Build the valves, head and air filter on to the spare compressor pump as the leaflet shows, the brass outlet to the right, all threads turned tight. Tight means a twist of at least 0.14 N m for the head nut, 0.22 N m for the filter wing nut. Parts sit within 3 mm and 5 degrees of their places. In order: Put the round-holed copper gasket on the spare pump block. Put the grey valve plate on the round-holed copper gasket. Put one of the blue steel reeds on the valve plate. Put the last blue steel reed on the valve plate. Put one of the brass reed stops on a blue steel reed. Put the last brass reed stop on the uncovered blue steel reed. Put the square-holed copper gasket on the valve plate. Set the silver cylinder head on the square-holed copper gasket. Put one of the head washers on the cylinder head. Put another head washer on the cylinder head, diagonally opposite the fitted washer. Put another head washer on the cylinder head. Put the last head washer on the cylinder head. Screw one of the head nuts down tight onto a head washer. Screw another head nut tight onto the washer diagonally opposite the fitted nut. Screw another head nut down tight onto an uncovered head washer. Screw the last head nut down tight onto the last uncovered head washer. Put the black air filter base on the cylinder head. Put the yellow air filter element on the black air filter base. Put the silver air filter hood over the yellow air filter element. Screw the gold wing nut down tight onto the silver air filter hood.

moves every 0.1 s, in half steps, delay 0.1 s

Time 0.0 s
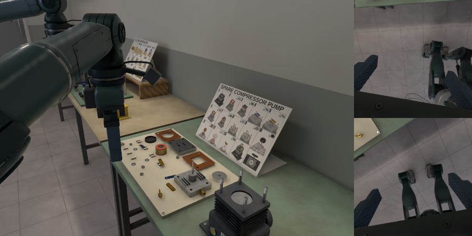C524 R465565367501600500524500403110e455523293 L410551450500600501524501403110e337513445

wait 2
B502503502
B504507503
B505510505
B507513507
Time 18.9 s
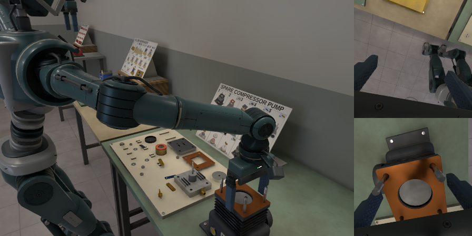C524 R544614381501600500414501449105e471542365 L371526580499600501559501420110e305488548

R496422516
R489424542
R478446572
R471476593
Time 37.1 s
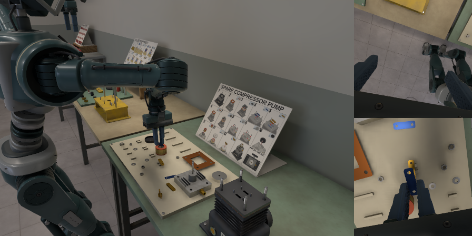C524 R483627477505600491412500453014e494542414 L371526580499600501559501420110e305488548

R558462413505500503500
R558462411504500505500
R558462411503498504500
R558462413504498502500
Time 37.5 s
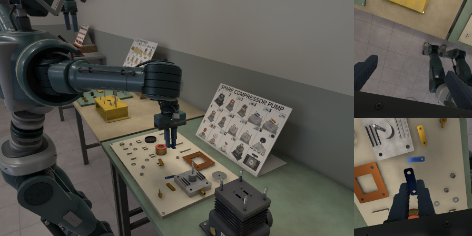C524 R495619459503600495412500452014e488539390 L371526580500600501559501420110e305488548

R559462414504500502500
R560462412504500502500
R560462412504498502500
R558464413504498502500
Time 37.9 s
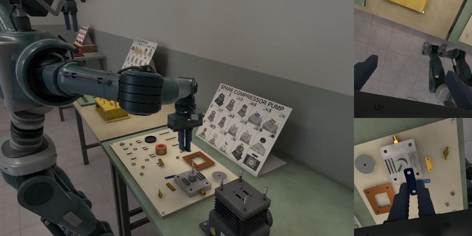C524 R506612443501600497413500451014e478540373 L371526580500600501559501420110e305488548

R560462412504498502500
R560462412504498502500
R560462412504500502500
R560466412504500502500
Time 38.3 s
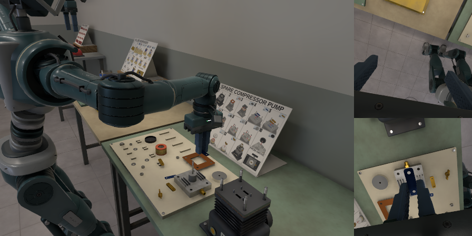C524 R520603422500600501413500450014e471541365 L371526580499600501559501420110e305488548

R561470410504498502500
R562480408504498502500
R562490408
R559506414502500501500
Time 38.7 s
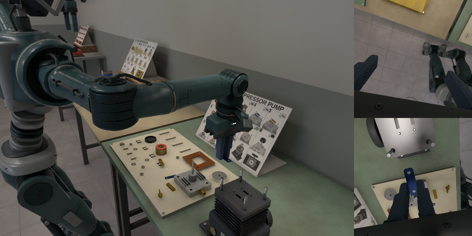C524 R533596403498600504414500449014e469542363 L371526580499600501559501420110e305488548

R551518425502498501500
R532538453
R514550482e509496509 Le500500500
R504550497
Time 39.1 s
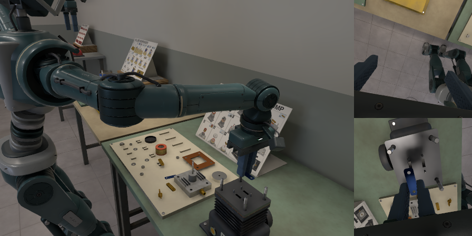C524 R543600389496600506414500449014e472541366 L371526580499600501559501420110e305488548

R502538501
R500526500
hold
R500500500
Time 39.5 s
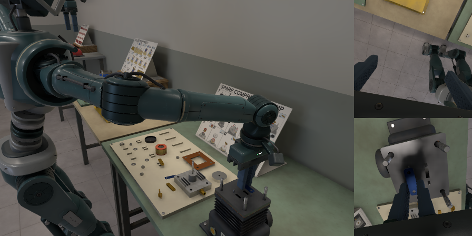C524 R543608388497600505414500449014e473541367 L371526580499600501559501420110e305488548

hold
hold
hold
R500508500
R500514500
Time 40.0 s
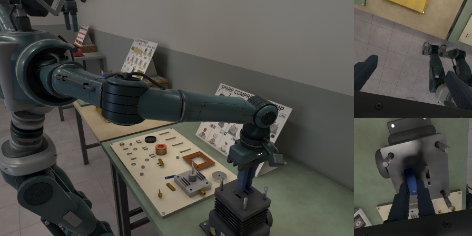C524 R544608388497600505414500449014e473541367 L371526580499600501559501420110e305488548

R500518500500502500500
R500514500
R500508500
hold
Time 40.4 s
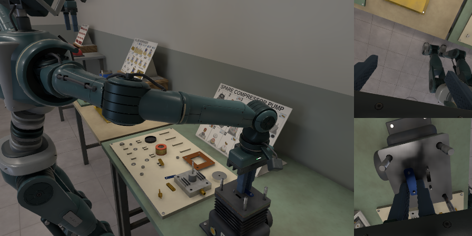C524 R544611388497600506414500449014e473542367 L371526580499600501559501420110e305488548

hold
R500502500500500500505
hold
hold
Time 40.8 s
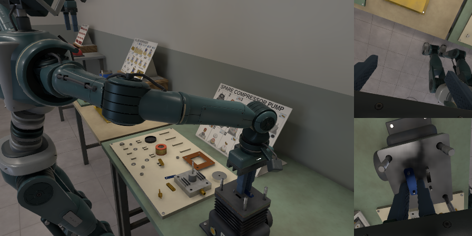C524 R543612388497600506414500449018e473542367 L371526580499600501559501420110e305488548

hold
R500490500
R500470500
R495446509500504500500
R483428523498512499500
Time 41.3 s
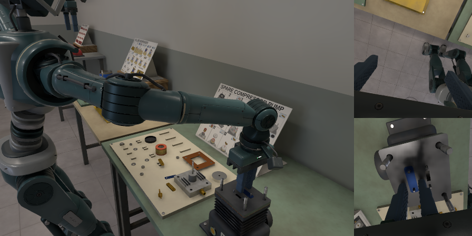C524 R544609388497600506414500449019e473541367 L371526580499600501559501420110e305488548

R470434540497522501500
R458462554499530502500
R452492565499534502500
R448510568496538503500
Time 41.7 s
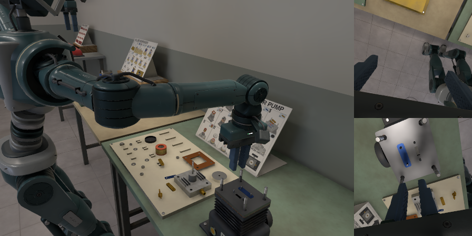C524 R538597395498600505408500462019e469541363 L371526580499600501559501420110e305488548

R448516568496538503500
R447518565499538502500
R447518565499538502500
R447518565499538502500
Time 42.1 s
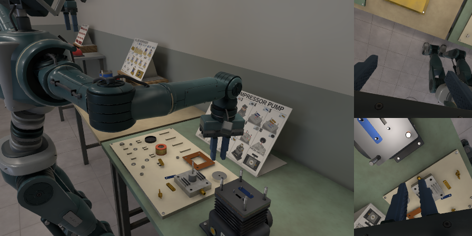C524 R527600409498600504401499488019e467542362 L371526580499600501559501420110e305488548

R448516568499538502500
R448518568499538502500
R448518568499538502500
R447518567497538501500
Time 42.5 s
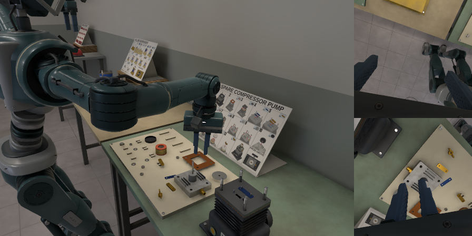C524 R516603423499600503401498515019e469542363 L371526580499600501559501420110e305488548

R449516566497538501500e524490524
R450518564497538501500e528486528 Le499498502
R454522562500538500500e528490533
R456524558500538500500e528492533
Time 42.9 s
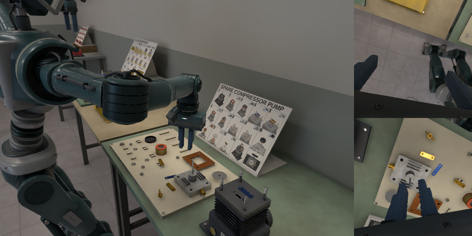C524 R505607437499600502409498541019e474540368 L371526580499600501559501420110e305487548

R458528553497538501500
R464534547497538501500
R468544539498538499500
R472550535500538500500
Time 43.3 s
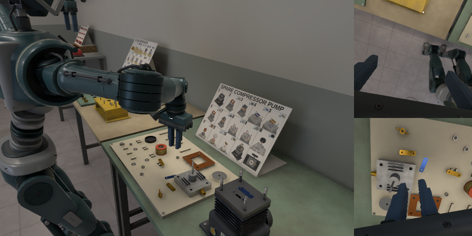C524 R497613448499600501423499564019e480539376 L371526580499600501559501420110e305488548

R478556529500538500500
R483560523498538499500
R487564516498536499500
R490570510498536499500
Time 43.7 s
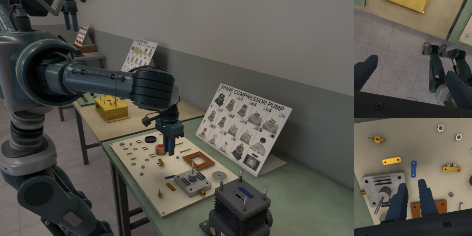C524 R492625454500600501443499582019e485541384 L371526580499600501559501420110e305488548

R495566504498532499500e514520530
R497554501500524500500e510512524
R500532500501516498500e504512514
R500514500e502506505
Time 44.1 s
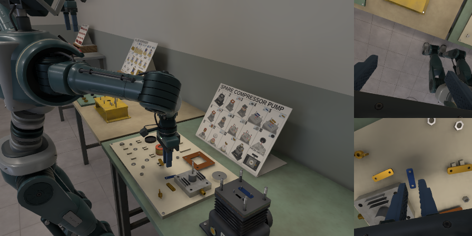C524 R490638456500600500463500593019e488545390 L371526580499600501559501420110e305488548

Re499502497
hold
hold
hold
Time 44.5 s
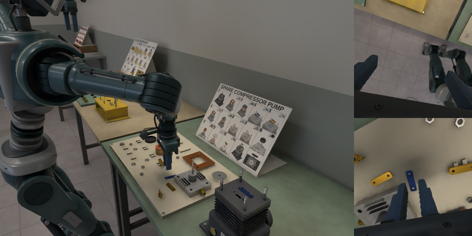C524 R490640456501600500466500594019e488546391 L371526580499600501559501420110e305488548

R509518500
R517536498
R517548498
R513546498500498500500
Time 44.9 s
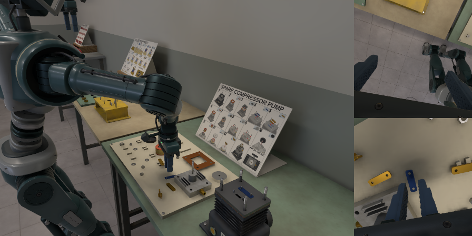C524 R492643456500600500466500594019e489548392 L371526580499600501559501420110e305488548

R505536498
R503522499
R500510500
R500504500
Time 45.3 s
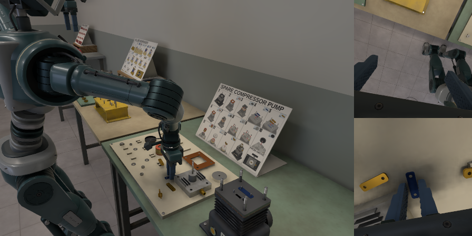C524 R493651456500600500465500594019e489551395 L371526580499600501559501420110e305488548

hold
hold
R500504500500500500497
hold
R499504502
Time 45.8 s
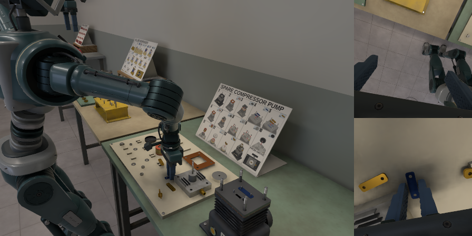C524 R493651456500600500465500594019e489551395 L371526580499600501559501420110e305488548

R497502505501500503500
R495502513
R492502519502500501500
R492502519
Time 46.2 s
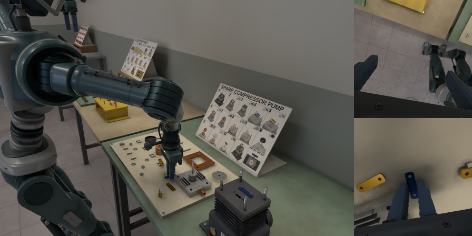C524 R493651457500600501465499594016e490551396 L371526580499600501559501420110e305488548

R491502520
R492504519
R495504513498500499500e507498522
R496504512498514499500
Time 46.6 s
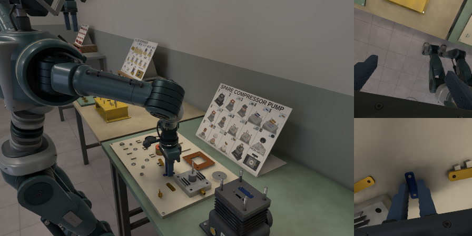C524 R492651461500600501465499594016e491552399 L371526580499600501559501420110e305488548

R499504506497538501500
R501504503500558500500
R504504502500564500500
R501504498500566500500
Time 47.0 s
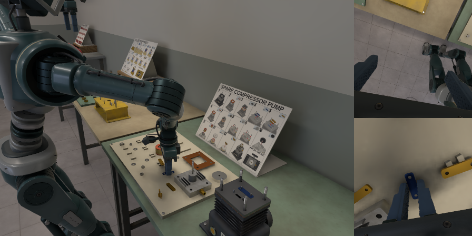C524 R491651463500600500487500599016e491553401 L371526580499600501559501420110e305488548

R501504498498566499500
R499504497498566499500e500502500
R499504497498564499500
R498504495499552502500
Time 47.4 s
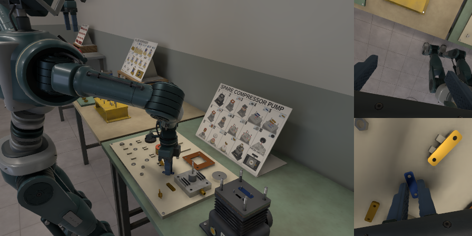C524 R491651463501600500533499595016e491554400 L371526580500600501559501420110e305488548

R496502491496528503500
R492502485
R487502482
R486502479
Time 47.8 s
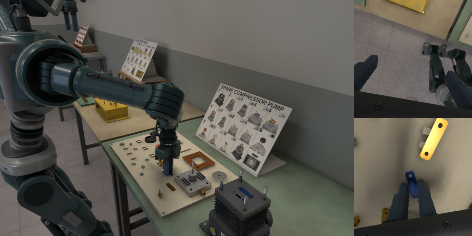C524 R490651461500600499554501584016e490554398 L371526580499600501559501420110e305488548

R485502476
R485502476
R484502478
R486502479
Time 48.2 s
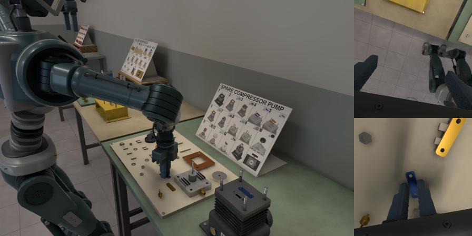C524 R488651457500600499554501584016e489554394 L371526580499600501559501420110e305488548

R485502476
R485502476
R484502478
R486502479
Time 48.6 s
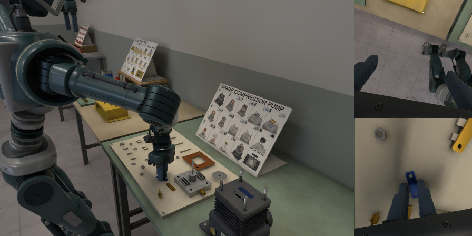C524 R485651453500600499554501584016e487554390 L371526580499600501559501420110e305488548

R487502477
R487502477
R485502476
R484502478
